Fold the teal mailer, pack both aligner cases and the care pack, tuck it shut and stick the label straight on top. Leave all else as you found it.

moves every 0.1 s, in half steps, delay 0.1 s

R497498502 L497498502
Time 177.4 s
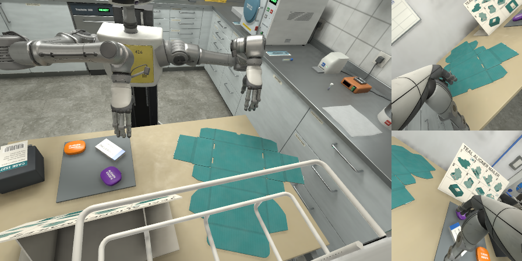C546 R453640389500600500509500400104t509490633i525612635m507613635r489613631e363592410 L573636436500600500491500600104t509510633i525388635m506387635r489387631e586638531

R497496502 L497494502
R498488501e502492499 L498486501e500488500
R498476501e503480498 L499476503e500478500
R497466502e503468498 L498466504e500468500
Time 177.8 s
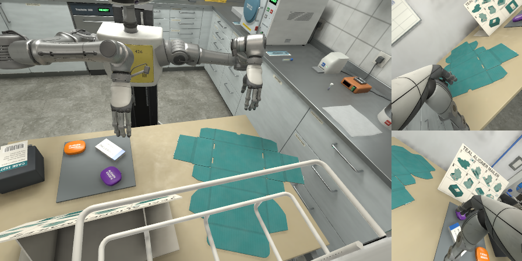C546 R453639389500600500509500400104t509490633i525612635m507613635r489613631e363591410 L573634436500600500491500600104t509510633i525388635m506387635r489387631e586637530

R498458504e502460499 L498458504e500458500
R497450502e503456501 L497448502e501450497
R498444501e503454501 L498442501e501448495
R498446501e503454501 L498446501e501450497
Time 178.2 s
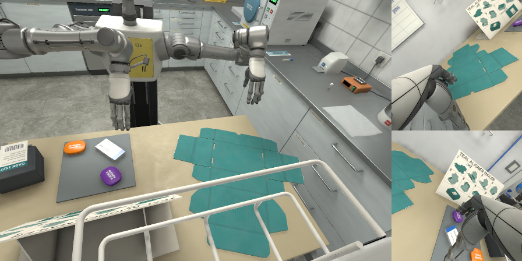C546 R453630389500600500509500400104t509490633i525612635m507613635r489613631e363583410 L572625436500600500491500600104t509510633i525388635m506387635r489387631e586629530

R499452503e503456501 L497452502e500452500
R498458504e502462499 L498458504e500458500
R497458502e502462499 L498456504e501460497
R497458502e502462499 L497458502e499458498
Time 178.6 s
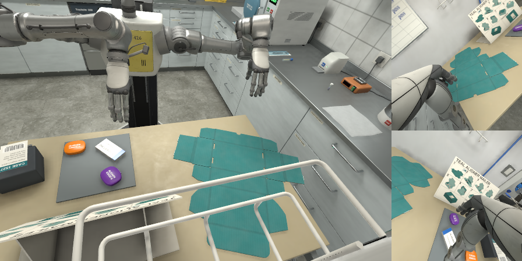C546 R453620389500600500509500400104t509490633i525612635m507613635r489613631e363573410 L573616436500600500491500600104t509510633i525388635m506387635r489387631e586619530

R497458502e502462499 L497458502e500458500
R497460502e503462498 L498460501e500460500
R497458502e503458498 L498456501e500458500
R499452503e504454500 L497450502e500452500
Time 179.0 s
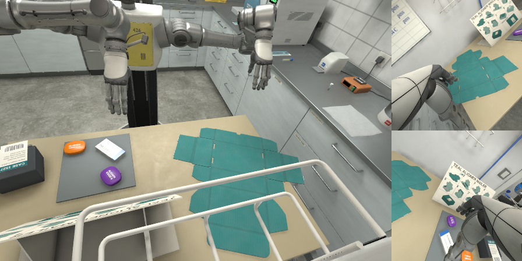C546 R452611389500600500509500400104t509490633i525612635m507613635r489613631e363565410 L573607436500600500491500600104t509510633i525388635m506387635r489387631e586611530

R499454503e504458500 L498452504e500454500
R497458502e502462499 L498458504e500458500
R497460502e502462499 L497460502e500460500
R497458502e502462499 L497458502e500458500
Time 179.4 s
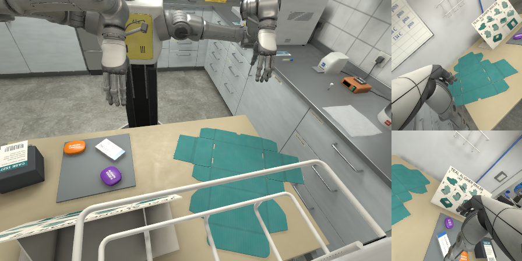C546 R453603389500600500509500400104t509490633i525612635m507613635r489613631e363556410 L573598436500600500491500600104t509510633i525388635m506387635r489387631e586601530

R497458502e503462498 L497458502e500458500
R497456502e503460498 L498454504e499456498
R499452503e503456498 L498452504e501452497
R498452504e504456500 L498452501e500452500
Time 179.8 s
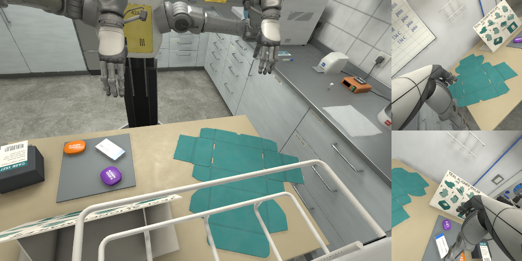C546 R453594389500600500509500400104t509490633i525612635m507613635r489613631e363547410 L573589436500600500491500600104t509510633i525388635m506387635r489387631e586593530

R497456502e502458499 L498456501e500456500
R497466502e502464496 L497466502e499462503
R497478502e502476496 L497476502e499474503
R497490502
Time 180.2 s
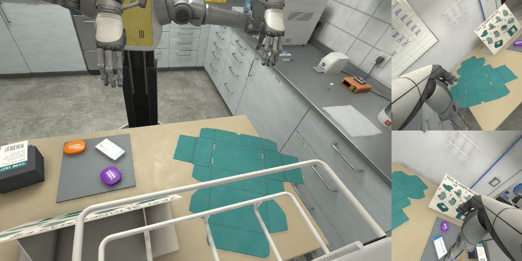C546 R453586389500600500509500400104t509490633i525612635m507613635r489613631e363538410 L573582436500600500491500600104t509510633i525388635m506387635r489387631e586584530

hold
hold
hold
R498496504
hold
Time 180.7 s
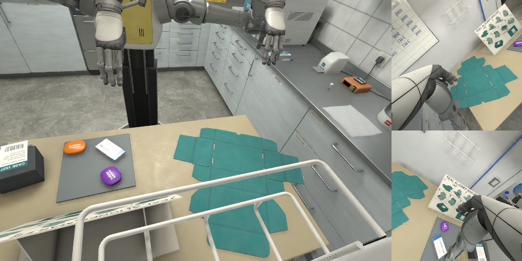C546 R453585389500600500509500400104t509490633i525612635m507613635r489613631e363537410 L573581436500600500491500600104t509510633i525388635m506387635r489387631e586583531

Ri499500500m500496500
Ri497500500m499475496r499483501 L498496504
Ri494500500m499446477r499454491
Ri493500499m500443458r500434460
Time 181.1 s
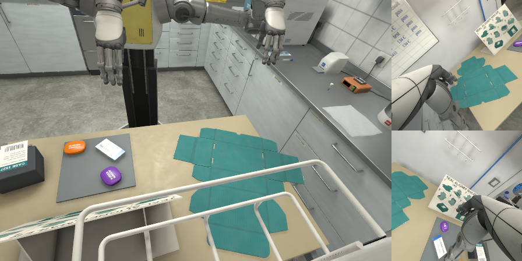C546 R453585389500600500509500400103t509490633i524612635m506605635r488610632e363537410 L573581436500600500491500600104t509510633i525388635m506387635r489387631e586583531

Rm501464454r501450443
Rm501487471r502478452
Rm501497489
Rm500499494r501501493
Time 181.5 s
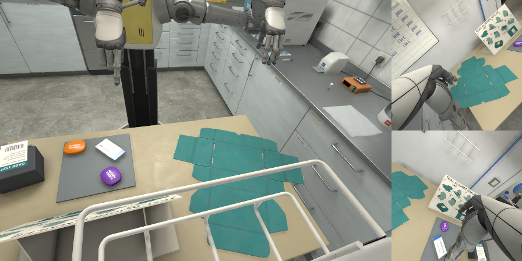C546 R453585389500600500509500400074t509490633i517612634m506548587r489543578e363537410 L573581436500600500491500600104t509510633i525388635m506387635r489387631e586583531

hold
Rr500500499
hold
hold
hold
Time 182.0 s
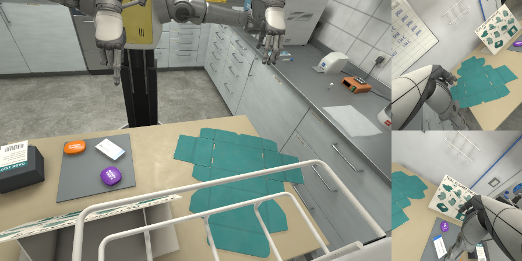C546 R453585389500600500509500400074t509490633i517612634m507547581r490543571e363537410 L573581436500600500491500600104t509510633i525388635m506387635r489387631e586583531

R500502507502500496500
R506506517508502490500e496508498
R511512531517502482500e492510498
R515516545527504475500e485516498
R521518558537508468500e477520497
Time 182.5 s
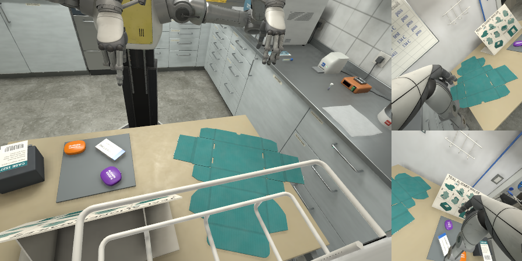C546 R455587392506600506508506400074t509490633i517612634m507547581r490543571e362538409 L573581436500600500491500600104t509510633i525388635m506387635r489387631e586583531

R527514572548512459500e475528497
R532502584558516453500e467536496
R531486591568524450500e461540498
R532468593580532447500e458544500
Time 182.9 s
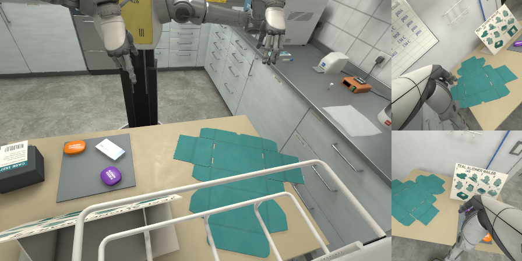C546 R462589407533588535505535407074t509490633i517612634m507547581r490543571e356542409 L573581436500600500491500600104t509510633i525388635m506387635r489387631e586583531

R533448585592540447500e453550500
R528424570604546447500e451550504
R521404543613554448500e446556507
R511390510624560451500e442558512 L497498502
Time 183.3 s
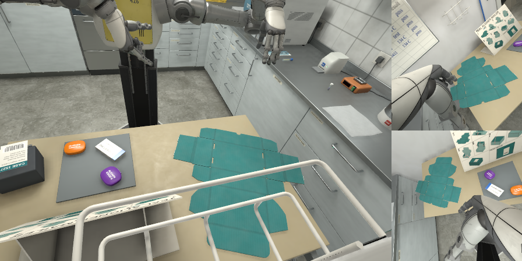C546 R471577425571537560505582443074t509490633i517612634m507547581r490543571e347550409 L573581436500600500491500600104t509510633i525388635m506387635r489387631e586583531

R499386471632564456500e441560514
R483394429641568459500e441560519
R466414392649570464500e443562522
R448448363653572467500e441560526
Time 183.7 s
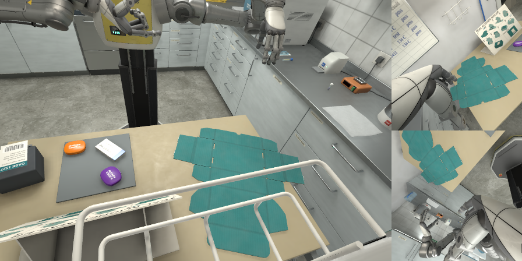C546 R473552419593469519526593524074t509490633i517612634m507547581r490543571e335559413 L573581436500600500491500600104t509510633i525388635m506387635r489387631e586583531

R429490347652572469500e440558529
R412534343651572472500
R398578354649572476500
R387612374644572479500e450546537
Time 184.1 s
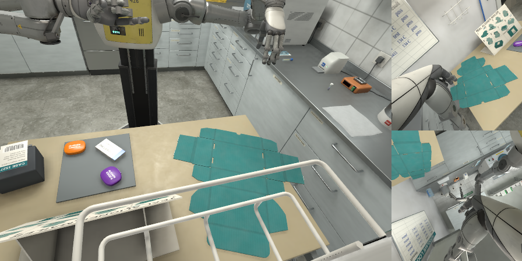C546 R459549385574478437567524570074t509490633i517612634m507547581r490543571e322568419 L573581436500600500491500600104t509510633i525388635m506387635r489387631e586583531

R381640406637572483500
R383656445628570488500
R384662478619568492500e459530536
R390654508607564496500e466522532
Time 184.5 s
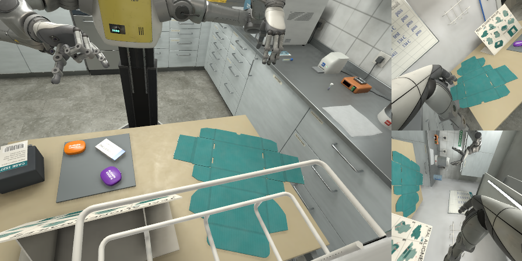C546 R434579363536549421591464520074t509490633i517612634m507547581r490543571e312575427 L573581436500600500491500600104t509510633i525388635m506387635r489387631e586582531

R397644531596560501500e471514529
R408624546585554505500e473506528
R420606557572546508500e478508525
R432584557559538509500e484504519
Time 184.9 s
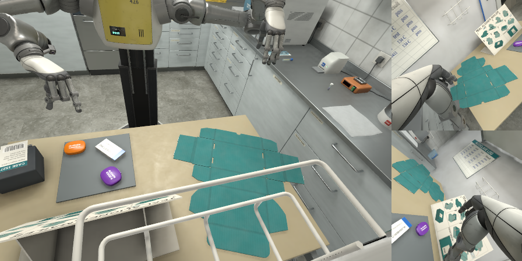C546 R413611369512592463585471456074t509490633i517612634m507547581r490543571e304579434 L573581436500600500491500600104t509510633i525388635m506387635r489387631e586583531

R448564553547530509500e489504513
R462544542536522509500
R474526527523514507500
R486512515
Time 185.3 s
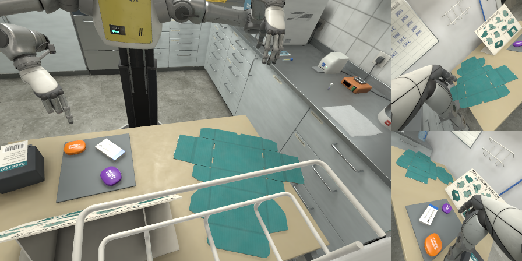C546 R401626380502600495573495432074t509490633i517612634m507547581r490543571e301580438 L573581436500600500491500600104t509510633i525388635m506387635r489387631e586582531

hold
hold
hold
hold
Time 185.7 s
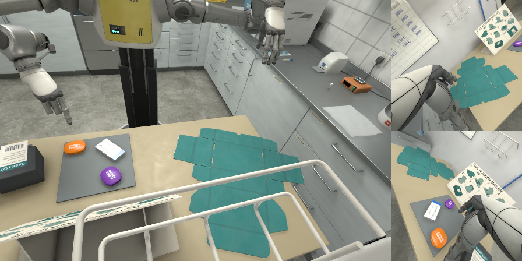C546 R399627382500600500571500430074t509490633i517612634m507547581r490543571e301579439 L573581436500600500491500600104t509510633i525388635m506387635r489387631e586582531

hold
hold
R496498505
hold
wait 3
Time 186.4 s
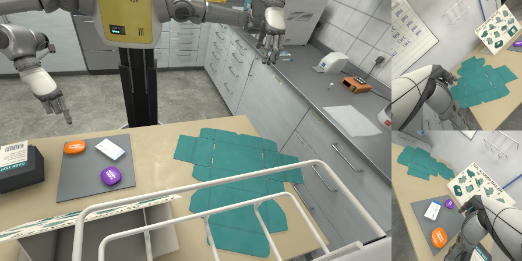C546 R399627383500600500571500430074t509490633i517612634m507547581r490543571e300579439 L573581436500600500491500600104t509510633i525388635m506387635r489387631e586582531

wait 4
Li499500500m500505500r500501500
Li496500500m499530495r499519501
Li493500500m499557473r499551488
Li493500500m500556455r500566456
Lm501533453r501548446
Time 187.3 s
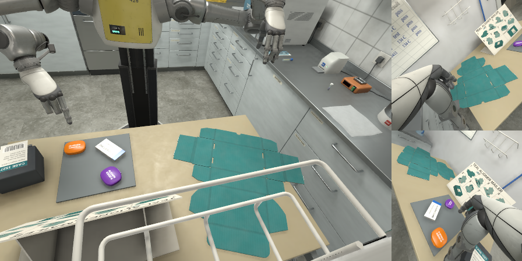C546 R399627383500600500571500430074t509490633i517612634m507547581r490543571e300579439 L573581436500600500491500600090t509510633i521388635m506420629r488410631e586582531

Lr502519458
Lm501501490
Lm500500496r501501493
Lr500499495
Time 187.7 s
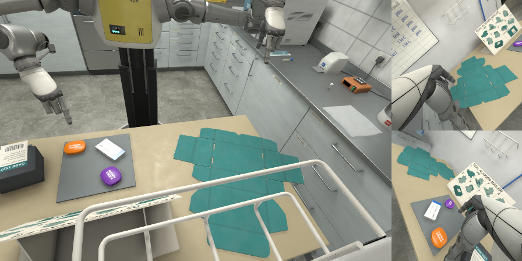C546 R399627383500600500571500430074t509490633i517612634m507547581r490543571e300579439 L573581436500600500491500600074t509510633i517388634m507453582r489458576e586582531

hold
hold
hold
hold
L496502498
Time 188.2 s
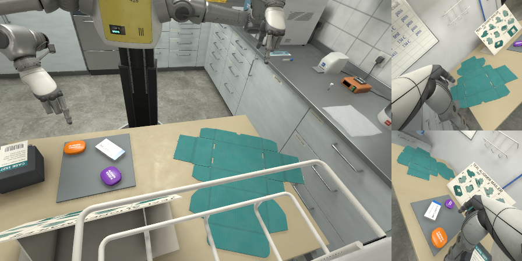C546 R399627383500600500571500430074t509490633i517612634m507547581r490543571e300579439 L573581436500600500491500600074t509510633i517388634m507453580r489457572e586582531

L493508492498500501500e501506490
L490514483499502503500e502512485
L485522472499504505500e502512476
L479528461499504505500e502516468
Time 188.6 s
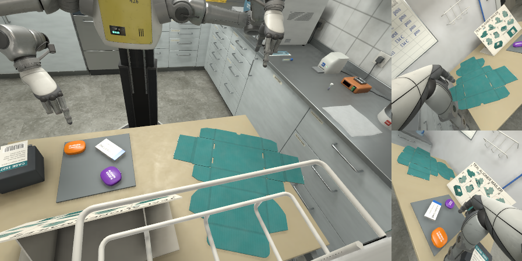C546 R399627383500600500571500430074t509490633i517612634m507547581r490543571e300580439 L571583433498600500492500600074t509510633i517388634m507453580r489457571e586584529

L470536455497506507500e501522462
L463542445497508507500e500526453
L456546438498508508500e500524449
L445550432498510508500e498526443
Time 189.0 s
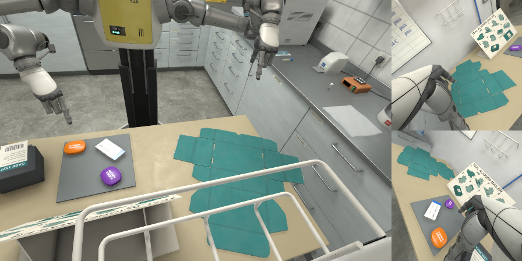C546 R399627383500600500571500430074t509490633i517612634m507547581r490543571e300579439 L565592422494600500497500600074t509510633i517388634m507453580r489457571e586588522

L434552430497512507500e495528433
L422552425497514507500e492528425
L411552425497516507500e490524422
L403550428496518505500e488520421
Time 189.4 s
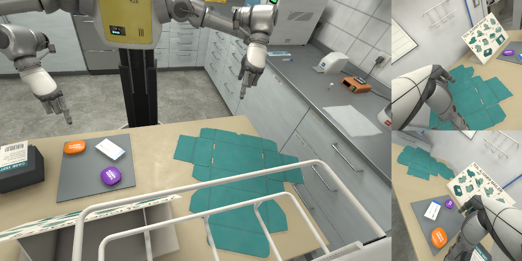C546 R399627383500600500571500430074t509490633i517612634m507547581r490543571e300579439 L551603407489599501506500600074t509510633i517388634m507453580r489457571e586592508

L396548432495520503500e485516420
L392546437494520501500e482508420
L390544445495522499500e480504421
L392542453496522498500e478498420
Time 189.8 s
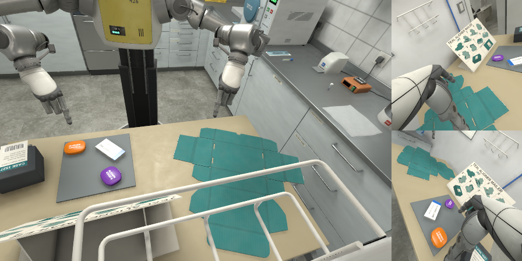C546 R399627382500600500571500430074t509490633i517612634m507547581r490543571e300579439 L530614392488599501520501598074t509510633i517388634m507453580r489457571e583594492

L396538462496522498500e478490425
L402536468495520496500e476486428
L409532477496520493500e477482435
L421528485497518495500e476482440
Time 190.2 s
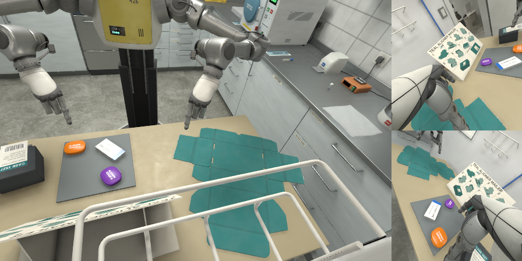C546 R399627382500600500571500430074t509490633i517612634m507547581r490543571e300579439 L510622384493600501534501594074t509510633i517388634m507453580r489457571e579591476

L431526490497518495500e478480448
L443524495497516495500e481478457
L454520497497512495500e483482464
L465514500498510497500e484488470
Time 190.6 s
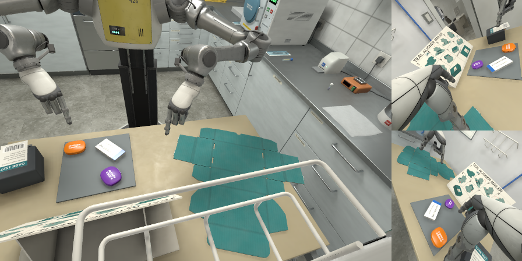C546 R399627382500600500571500430074t509490633i517612634m507547581r490543571e300579439 L496628381498600501545500589074t509510633i517388634m507453580r489457571e574587465

L477510500498508497500e489488478
L487504501
L495500503
hold
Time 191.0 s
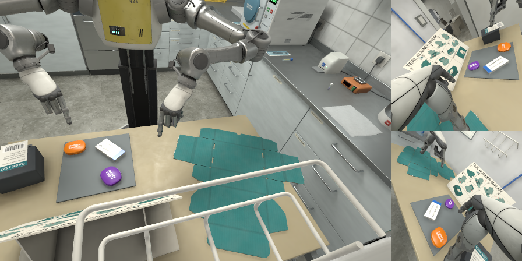C546 R399627383500600500571500430074t509490633i517612634m507547581r490543571e300579439 L492630381500600500549500587074t509510633i517388634m507453580r489457571e572584461

hold
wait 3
L500496504
hold
hold
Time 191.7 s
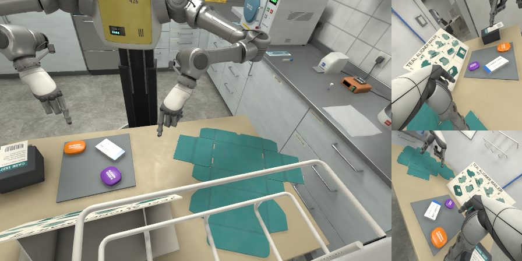C546 R399627383500600500571500430074t509490633i517612634m507547581r490543571e300579439 L492630381500600500549500587074t509510633i517388634m507453580r489457571e573584461

hold
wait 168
B500502500
B499506498
B499514496
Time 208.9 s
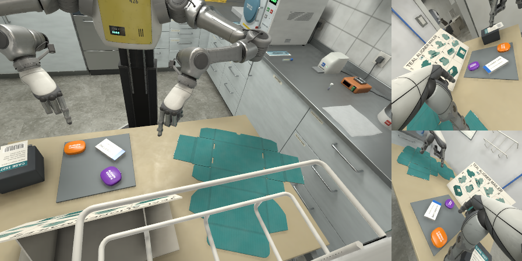C546 R399627383500600500571500430074t509490633i517612634m507547581r490543571e301579439 L492630381500600500549500587074t509510633i517388634m507453580r489457571e573584461

B498522495
B497529493
B496535491
B496542490
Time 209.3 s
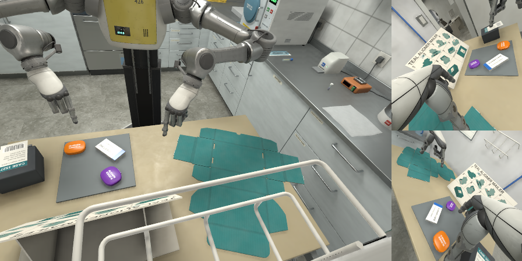C546 R405627384500600500570500429074t509490633i517612634m507547581r490543571e307579442 L498630382500600500551500586074t509510633i517388634m507453580r489457571e580584461

B496549488
B496555486
B495560485
B494563485
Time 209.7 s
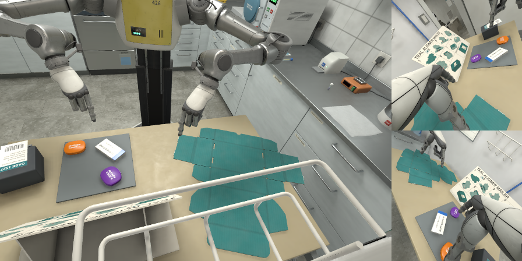C546 R419627389500600500568500427074t509490633i517612634m507547581r490543571e324579450 L512630383500600500554500584074t509510633i517388634m507453580r489457571e597584459

B494567484
B494570483
B494573482
B494574482
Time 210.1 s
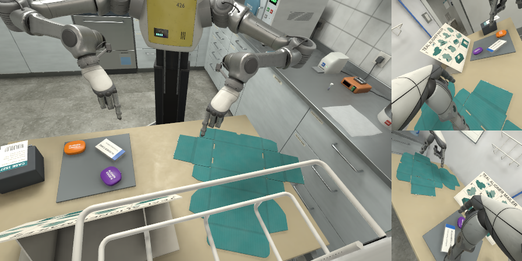C546 R440627394500600500564500424074t509490633i517612634m507547581r490543571e348579460 L533629384500600500557500582074t509510633i517388634m507453580r489457571e621584456

B494575482
B494575482
B494574482
B494572482
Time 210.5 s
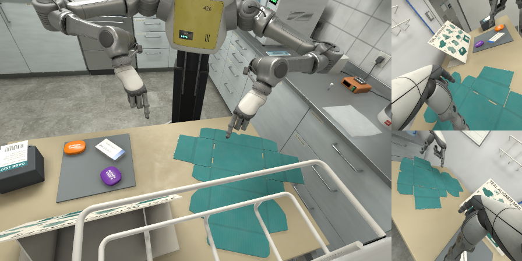C546 R465627399500600500560500420074t509490633i517612634m507547581r490543571e375579469 L557630384500600500562500579074t509510633i517388634m507453580r489457571e648584451

B494569483
B495566483
B495562485
B495558486
